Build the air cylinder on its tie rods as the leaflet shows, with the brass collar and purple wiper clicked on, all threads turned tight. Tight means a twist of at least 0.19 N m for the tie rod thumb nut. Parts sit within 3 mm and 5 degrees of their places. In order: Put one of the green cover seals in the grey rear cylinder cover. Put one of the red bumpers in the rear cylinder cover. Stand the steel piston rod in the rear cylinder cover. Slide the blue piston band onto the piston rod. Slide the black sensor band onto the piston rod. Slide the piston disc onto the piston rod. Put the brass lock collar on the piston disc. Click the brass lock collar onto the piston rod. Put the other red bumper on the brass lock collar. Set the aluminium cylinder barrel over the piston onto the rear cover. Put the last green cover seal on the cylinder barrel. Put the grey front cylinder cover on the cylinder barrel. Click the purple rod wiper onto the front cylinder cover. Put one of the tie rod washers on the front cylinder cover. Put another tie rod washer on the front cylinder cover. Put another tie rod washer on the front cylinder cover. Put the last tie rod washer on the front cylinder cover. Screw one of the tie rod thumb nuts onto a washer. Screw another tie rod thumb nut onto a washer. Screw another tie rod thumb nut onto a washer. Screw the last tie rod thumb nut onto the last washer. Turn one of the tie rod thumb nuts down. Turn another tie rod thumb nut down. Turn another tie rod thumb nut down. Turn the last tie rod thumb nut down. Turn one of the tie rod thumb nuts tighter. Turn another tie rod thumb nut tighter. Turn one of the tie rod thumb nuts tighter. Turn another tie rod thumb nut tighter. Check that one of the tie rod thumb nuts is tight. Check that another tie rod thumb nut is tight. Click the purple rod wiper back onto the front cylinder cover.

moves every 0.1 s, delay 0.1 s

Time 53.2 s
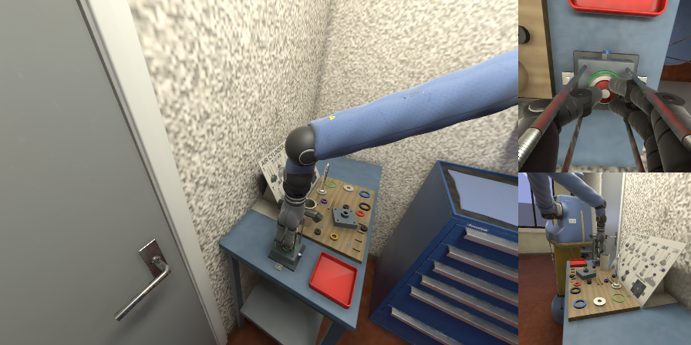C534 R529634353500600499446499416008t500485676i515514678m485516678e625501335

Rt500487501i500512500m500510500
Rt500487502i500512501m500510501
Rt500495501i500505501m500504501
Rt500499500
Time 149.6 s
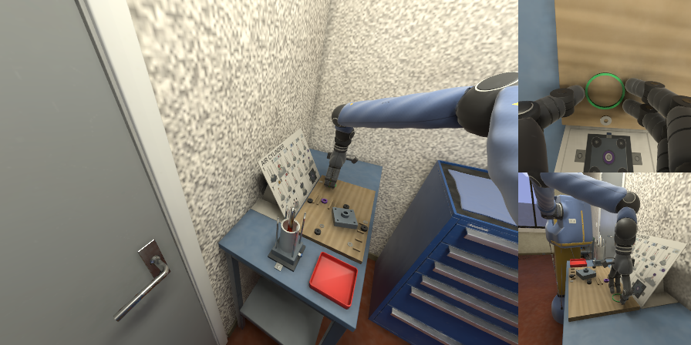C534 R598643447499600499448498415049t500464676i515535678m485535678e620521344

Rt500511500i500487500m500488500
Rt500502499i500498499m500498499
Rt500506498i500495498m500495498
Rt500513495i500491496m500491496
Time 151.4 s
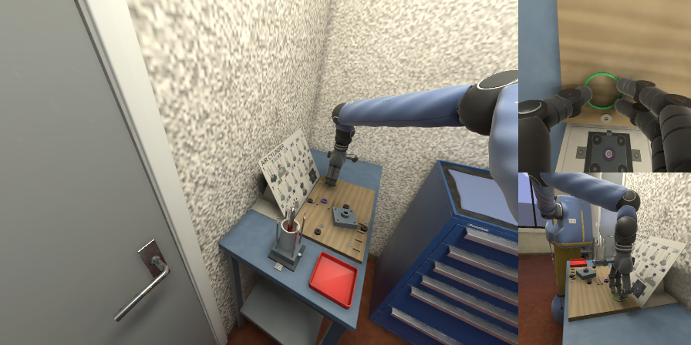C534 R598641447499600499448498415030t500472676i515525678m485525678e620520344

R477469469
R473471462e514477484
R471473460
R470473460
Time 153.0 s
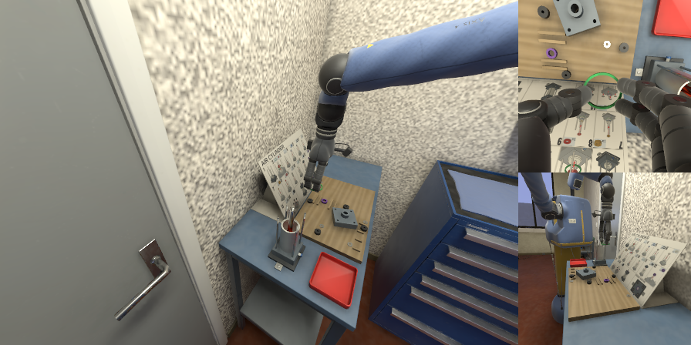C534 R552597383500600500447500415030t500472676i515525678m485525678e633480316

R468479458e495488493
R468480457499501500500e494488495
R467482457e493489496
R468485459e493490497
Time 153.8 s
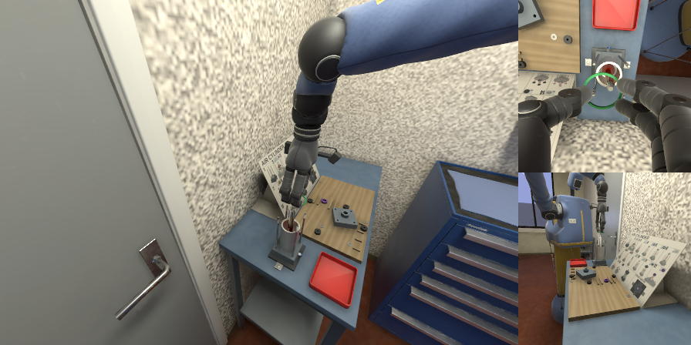C534 R531586354499600499447499415030t500472676i515525678m485525678e628472313

hold
R498499499
hold
hold
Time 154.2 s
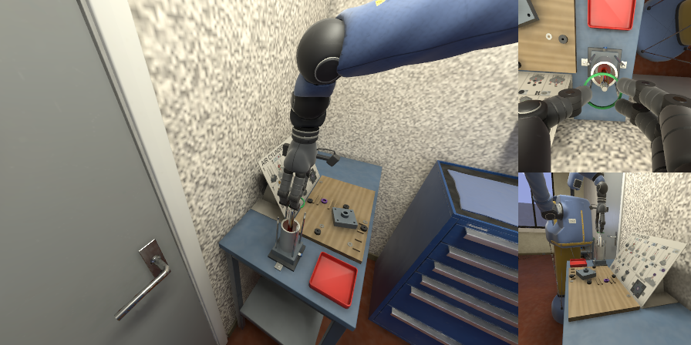C534 R530587353499600498447498416030t500472676i515525678m485525678e628472314

hold
R498500499
hold
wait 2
R497505498t500525490i500481493m500481493
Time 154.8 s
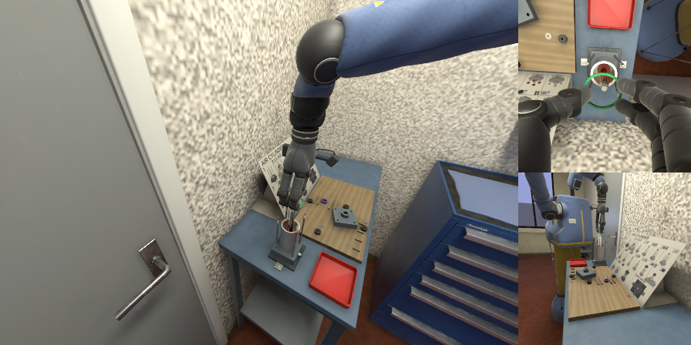C534 R529587353499600498447498416030t500472676i515525678m485525678e628472314

R496512498t500531485i500476490m500476490
R497522498t500532485i500475490m500475490
R498529499
R499534499e500519515
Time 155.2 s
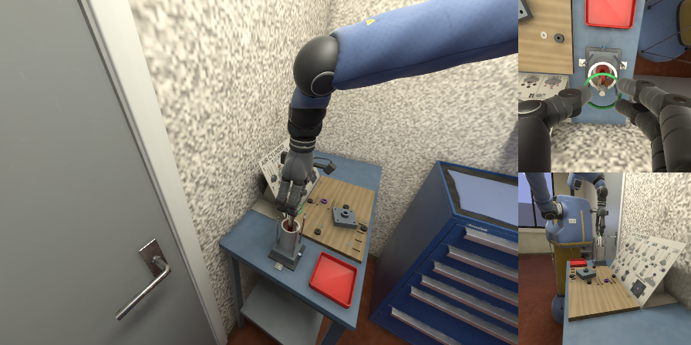C534 R529594353499600498447498415030t500472676i515525678m485525678e628475317

R499533499e500518514
R498526499e501517512
R499519499e502515509
R499514499e502511506
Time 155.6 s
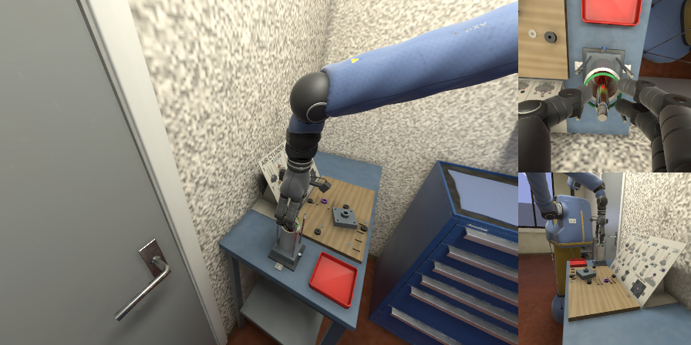C534 R529607353499600498447498416030t500472676i515525678m485525678e627483323

R499510499
R498505499t500524490i500482493m500482493
Rt500508497i500496498m500496498
Rt500496500i500506500m500505500
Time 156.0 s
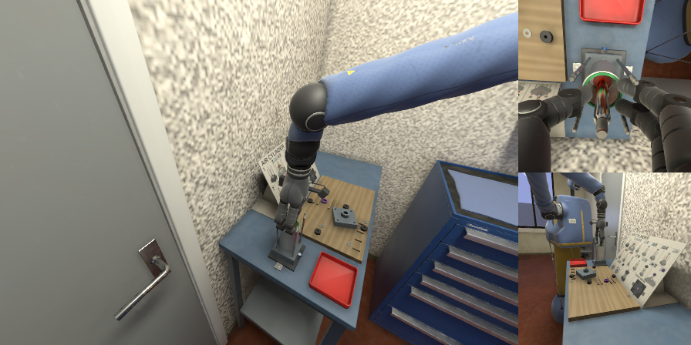C534 R529611353499600498447498416030t500473676i515525678m485526678e626486325

Rt500494501i500507500m500506500
Rt500492501i500507500m500507500
Rt500496500i500503500m500503500
Rt500499500
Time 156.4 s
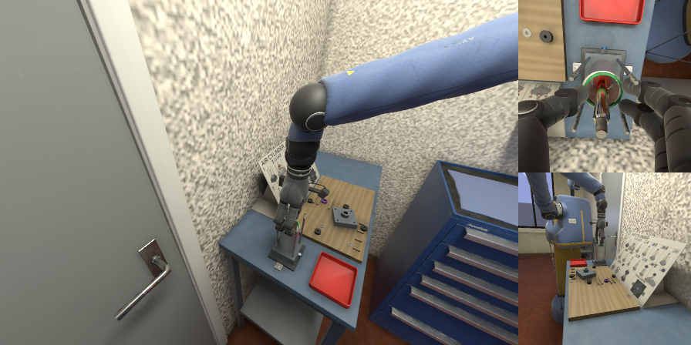C534 R529611353499600498447498416043t500467676i515532678m485532678e626486325

Rt500501500
hold
hold
Rt500494500i500506500m500506500
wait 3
R500499500
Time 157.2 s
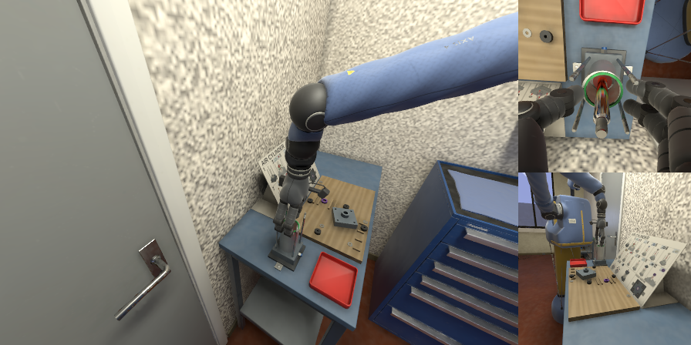C534 R529611353499600498447498416054t500461676i515538678m485537678e626486325

R501500502
R501500503
R500500503
R500499502
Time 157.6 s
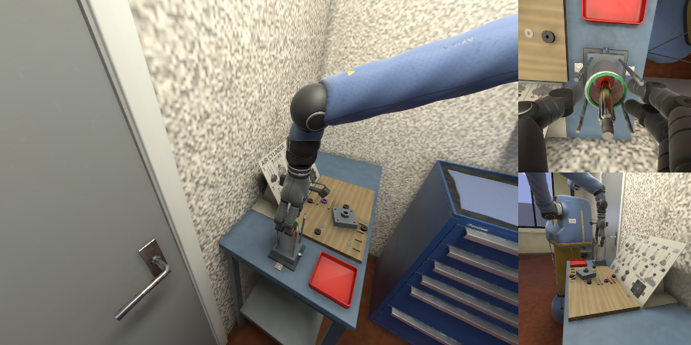C534 R529611354499600498447498416054t500461676i515538678m485538678e627486325

hold
R500499500
hold
hold
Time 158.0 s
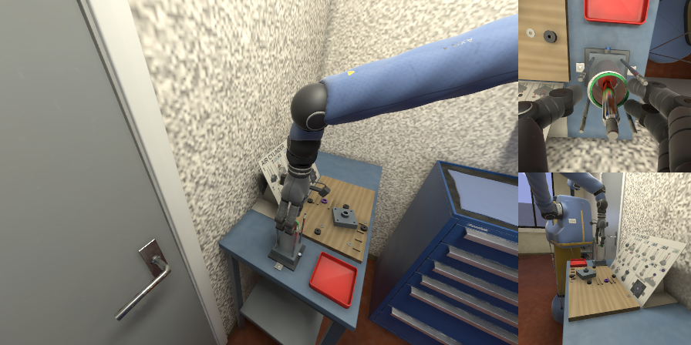C534 R530611355499600498447498416054t500461676i515538678m485538678e627486325

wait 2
R499499500
R499499501
R499499501
hold
R499499500
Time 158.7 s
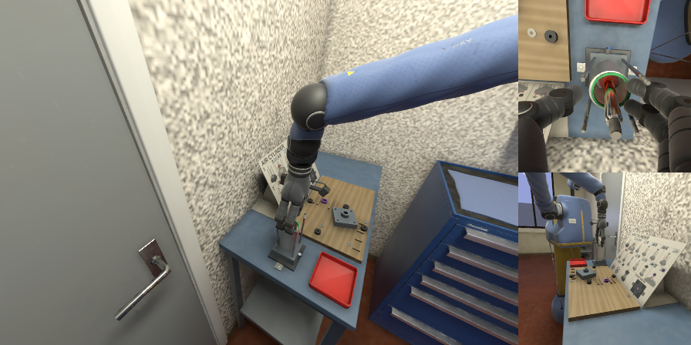C534 R530611355499600498447498416054t500461676i515538678m485538678e627486325

hold
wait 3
R499499500
hold
hold
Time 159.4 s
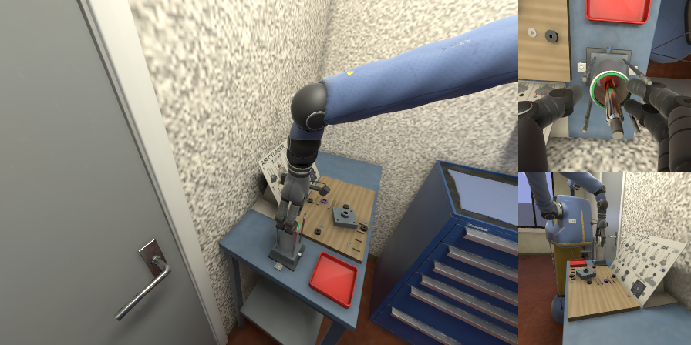C534 R530611356499600498447498416054t500461676i515538678m485538678e627486325

hold
hold
R499500500
hold
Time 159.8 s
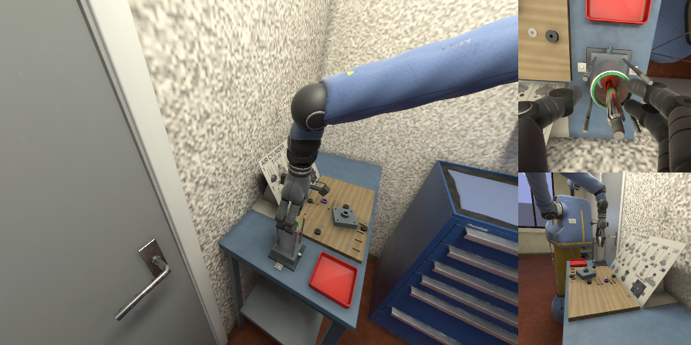C534 R530611356499600498447498416054t500461676i515538678m485538678e627486325

R499500500
hold
Ri500499500
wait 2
R499488499
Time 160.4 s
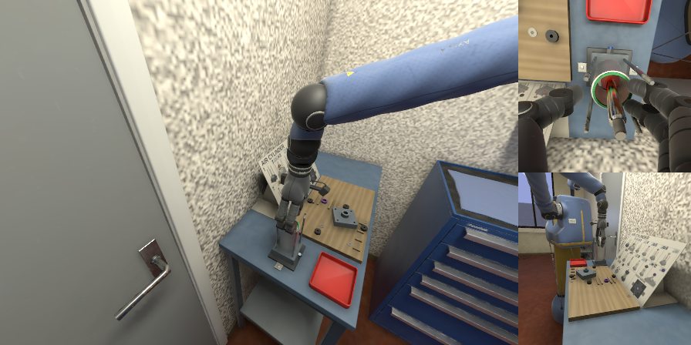C534 R530612356499600498447498416055t500461676i515538678m485538678e627487325

R498474498i500499501m500499501
R498460498e503477482
R499452499e501473479
R502450501500499499500e503474477
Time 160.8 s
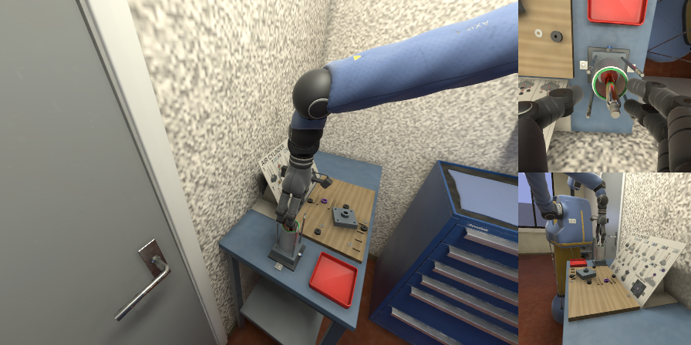C534 R530602355499600498447498416054t500461676i515538678m485538678e628481321

R508455504500498499500t500496500i500504499m500504499e506480478
R521476511500496499500t500488500i500512499m500513499e514492482
R535498518500494500500t500480500i500520499m500520499e522505488
R541515521500494500500t500482500i500519500m500519500e525514493
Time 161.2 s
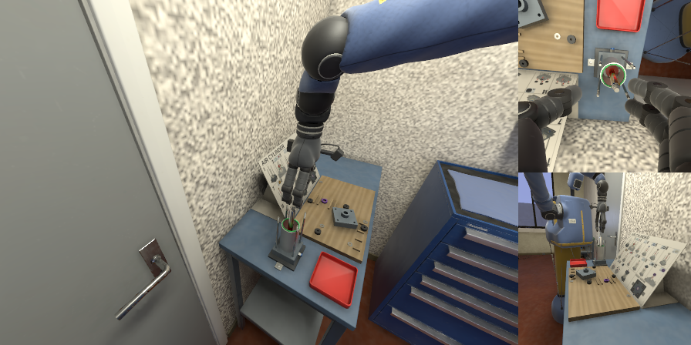C534 R535585358499600499449499414063t500456676i515542678m485542678e631472312

R540522520500494499500e523517496
R537527518500494499500t500495500e520519499
R536528518501494499500
R535528518501494499500
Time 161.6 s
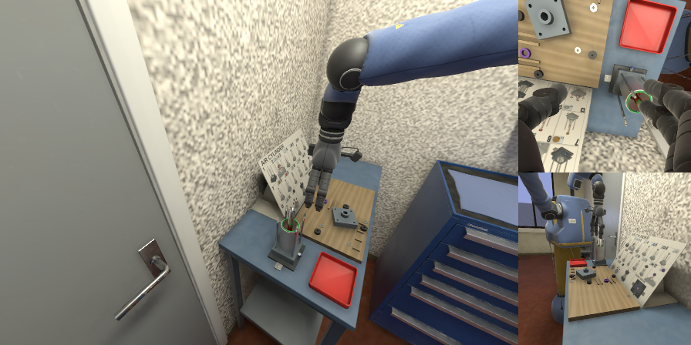C534 R552594367499600498457498410099t500439677i515560678m485560678e640479309

R535529517501494499500
R535531517501494499500
R535531517501494499500e516520499
R534532516502494499500e514519499
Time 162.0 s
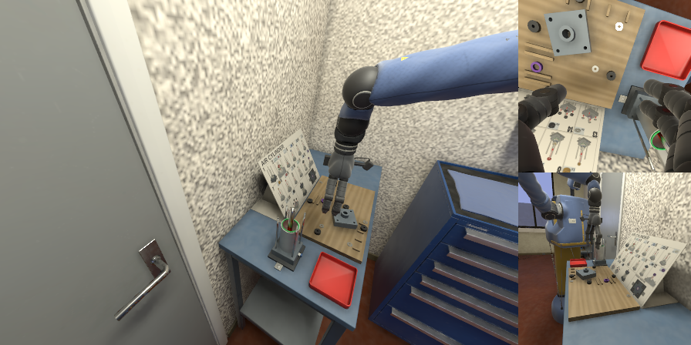C534 R568607375499600498466498406100t500438677i515560678m485560678e648488309

R533531516502494499500e514520500
R532532515501494499500e514521501
R530531515501494499500e512521502
R524525512501496499500e509518502
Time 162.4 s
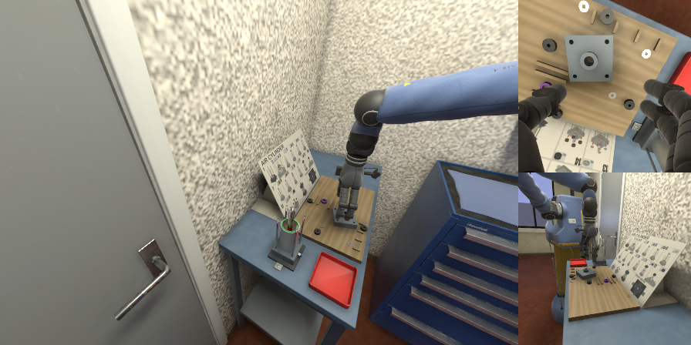C534 R584623383500600499476499403100t500438677i515560678m485560678e654498310

R517518508501497500500e507513501
R507509504
hold
R499499499501500499500
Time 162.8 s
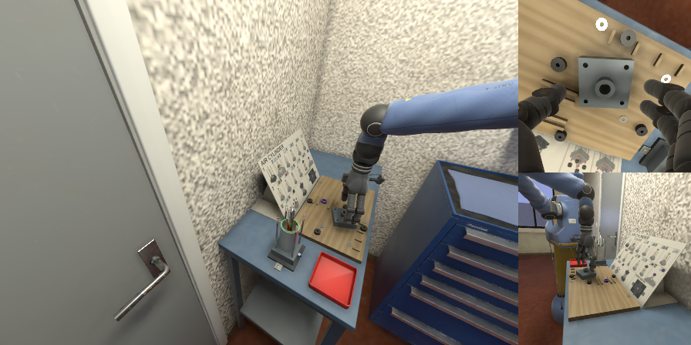C534 R590631386499600499480499402100t500438677i515560678m485560678e655501310

R499498499
R499500499
R499506499
R500513499500499500500
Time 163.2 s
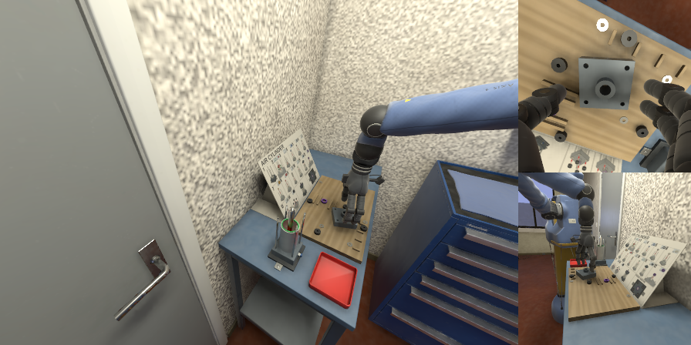C534 R590631386500600500480500402100t500438677i515560678m485560678e656501310

R500518499
R499519499e505521506
R499515499e507524505
R499509499e507520503
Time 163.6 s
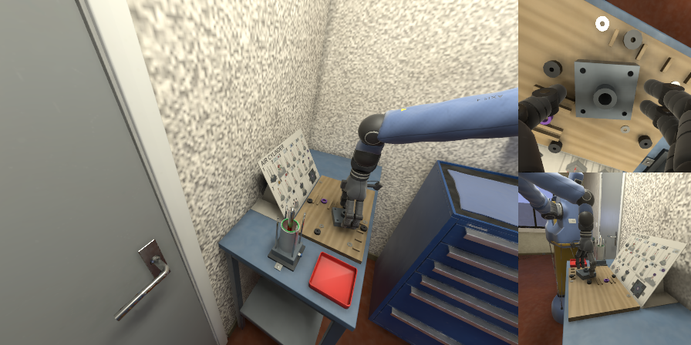C534 R591639386500600500481500402100t500438677i515560678m485560678e657508312

Re505512501
R499500499
hold
Rt500506500i500496500m500496500
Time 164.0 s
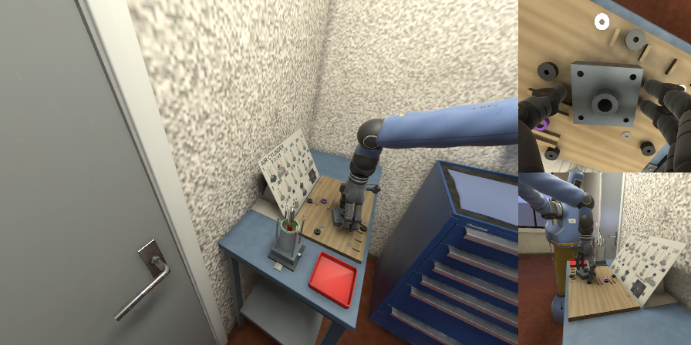C534 R591641386500600500480500402100t500438677i515560678m485560678e658511313

Rt500514500i500488500m500488500
Ri500488500m500488500
Rt500507500i500488500m500488500
Rt500502500i500497500m500497500
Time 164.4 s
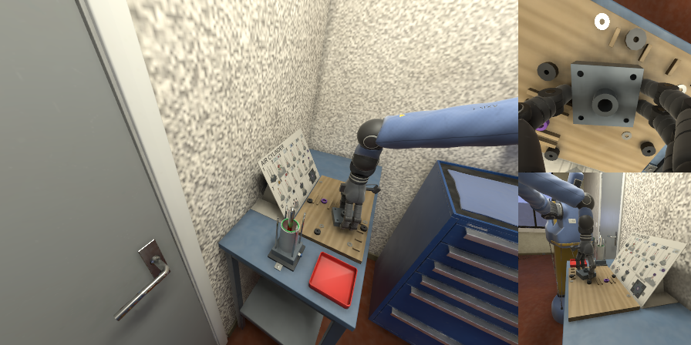C534 R591641386500600500480500402081t500448677i515551678m485551678e658511313

Rt500512498i500491499m500491499
Rt500523496i500484498m500484498
Rt500525496i500481498m500481498
Rt500527495i500479497m500479497
Ri500478497m500478497
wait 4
R499497499
hold
hold
R499492500
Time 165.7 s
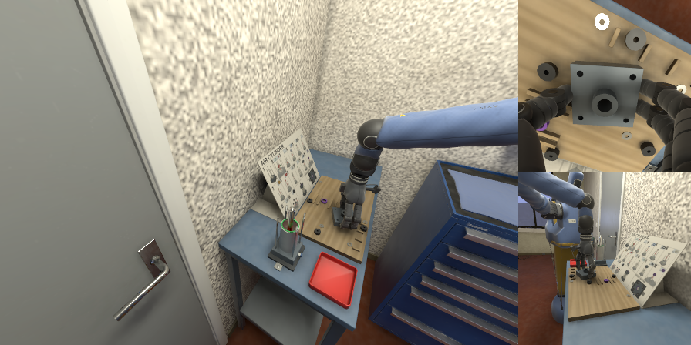C534 R591641385500600500480500402078t500450676i515550678m485550678e658511312

R498485499
R495470497500502500500
R490456495500503500500
R481450491500505499500e493476494
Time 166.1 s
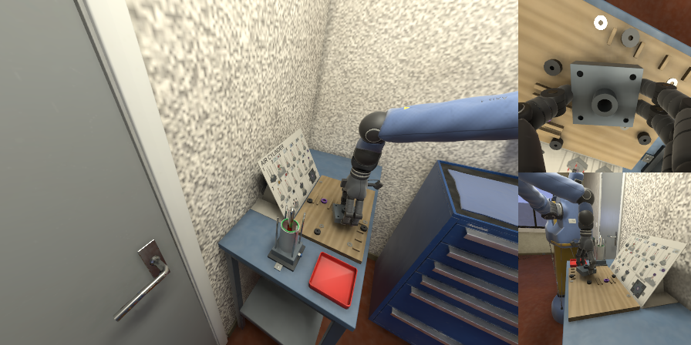C534 R590633385500600500479500402078t500450676i515550678m485550678e658508311

R472453487500506499500e489475497
R466457485500506500500e487476499
R463459484499506500500e487478500
R461461482499506500500e480470500
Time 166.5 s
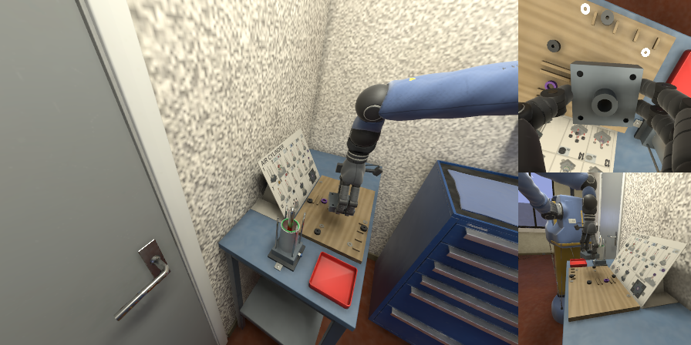C534 R578614380500600501471501404078t500450676i515550678m485550678e655497309

R459463482499506500500e475464498
R458465480499506500500e476468499
R458466480500506500500e480477501
R457468480500506500500e481482503
